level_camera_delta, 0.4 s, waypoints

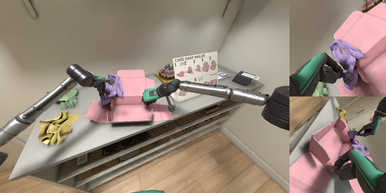R 30 436 436, -3 90 43, -100 -1 -5, 0, tips 13 40 124, 23 51 124, 6 51 124, -10 43 56, -22 42 51. L -243 356 444, -15 98 13, -2 13 -99, 0, tips 14 -39 124, 24 -48 125, 6 -48 126, -10 -43 56, -22 -42 51. Base. Head -6 33. Camera 489, 1 66 75, 100 -1 0

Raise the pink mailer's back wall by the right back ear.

R503510500498500499500t506539477i496483491m499482490r500500500l500500500 L530460540510517489500t507458475i492520489m497522485r500500500l501501501 B500500500 E501500
